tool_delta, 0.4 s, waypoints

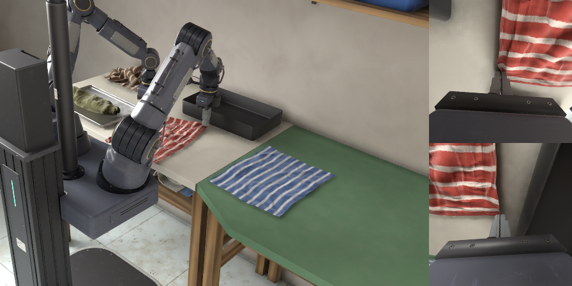R 26 884 1748, -2 100 -3, 39 3 92, 1. L -196 906 1841, 0 100 -1, -42 -1 -91, 3. Base. Camera 919, 3 49 87, 100 -7 0

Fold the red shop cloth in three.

R500500500500500500499 L500500498500500500498 B500500500
